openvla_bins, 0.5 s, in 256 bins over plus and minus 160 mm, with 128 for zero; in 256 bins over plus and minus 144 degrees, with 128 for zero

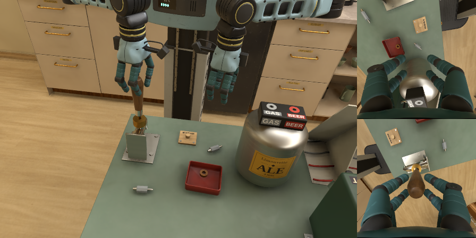R -111 -91 703, -4 76 65, -40 59 -70, 29, tips 19 -22 131, 19 23 131, -19 23 131, -19 -22 131. L 114 -73 716, -4 76 65, 41 -58 70, 41, tips 19 29 131, 19 -29 131, -19 -29 131, -19 29 131. Camera 1464, 4 -76 -65

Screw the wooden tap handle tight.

129 126 126 129 115 117 27 128 135 128 128 120 128 128 121 128 128 136 128 128 128 128 128 128 128 95 128 128 128 128 128 128 128 128 128 128 128 128
